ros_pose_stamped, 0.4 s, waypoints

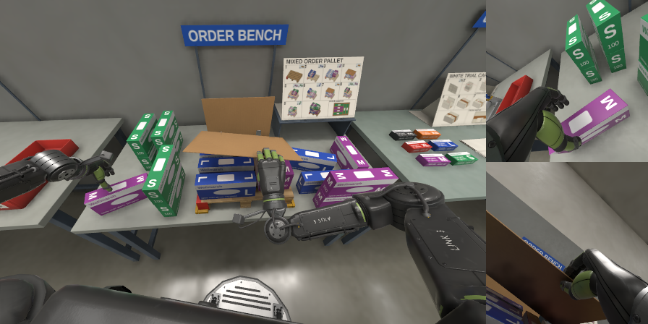R 477 8 284, 95 21 -23, 22 7 97, 0, tips 15 40 124, 20 54 126, 4 53 125, -13 52 121, -28 50 109. L 400 573 150, 0 0 -100, -82 -57 1, 68, tips 15 -5 124, 21 -88 126, 4 -89 126, -12 -89 122, -27 -90 109. Base. Camera 101 14 655, 68 9 -73, 14 -99 0
right_pose: {position: {x: 0.4768, y: 0.0076, z: 0.2837}, orientation: {x: 0.486, y: 0.617, z: 0.478, w: 0.393}}
right_gripper: {position: 0.0000}
right_thumb: {thumb_x: 0.0145, thumb_y: 0.0402, thumb_z: 0.1240}
right_index: {index_x: 0.0203, index_y: 0.0540, index_z: 0.1256}
right_middle: {middle_x: 0.0041, middle_y: 0.0530, middle_z: 0.1245}
right_ring: {ring_x: -0.0126, ring_y: 0.0515, ring_z: 0.1213}
right_little: {little_x: -0.0276, little_y: 0.0499, little_z: 0.1088}
left_pose: {position: {x: 0.4000, y: 0.5729, z: 0.1504}, orientation: {x: 0.886, y: -0.463, z: -0.001, w: 0.002}}
left_gripper: {position: 0.0680}
left_thumb: {thumb_x: 0.0151, thumb_y: -0.0052, thumb_z: 0.1245}
left_index: {index_x: 0.0212, index_y: -0.0878, index_z: 0.1256}
left_middle: {middle_x: 0.0039, middle_y: -0.0886, middle_z: 0.1257}
left_ring: {ring_x: -0.0124, ring_y: -0.0891, ring_z: 0.1219}
left_little: {little_x: -0.0272, little_y: -0.0902, little_z: 0.1089}
base: {forward: 0.0000, left: 0.0000, turn_left: 0.000}

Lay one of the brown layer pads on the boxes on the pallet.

right_pose: {position: {x: 0.4695, y: 0.0065, z: 0.2079}, orientation: {x: 0.484, y: 0.619, z: 0.479, w: 0.392}}
right_thumb: {thumb_x: 0.0137, thumb_y: 0.0537, thumb_z: 0.1190}
right_index: {index_x: 0.0203, index_y: 0.0445, index_z: 0.1219}
right_middle: {middle_x: 0.0043, middle_y: 0.0511, middle_z: 0.1236}
right_ring: {ring_x: -0.0126, ring_y: 0.0505, ring_z: 0.1212}
right_little: {little_x: -0.0269, little_y: 0.0491, little_z: 0.1085}
left_pose: {position: {x: 0.3998, y: 0.5727, z: 0.1503}, orientation: {x: 0.886, y: -0.463, z: -0.001, w: 0.002}}
left_gripper: {position: 0.0683}
left_thumb: {thumb_x: 0.0154, thumb_y: -0.0056, thumb_z: 0.1244}
left_index: {index_x: 0.0212, index_y: -0.0871, index_z: 0.1256}
left_middle: {middle_x: 0.0040, middle_y: -0.0888, middle_z: 0.1257}
left_ring: {ring_x: -0.0124, ring_y: -0.0892, ring_z: 0.1219}
left_little: {little_x: -0.0272, little_y: -0.0903, little_z: 0.1090}
base: {forward: -0.0001, left: 0.0000, turn_left: 0.000}
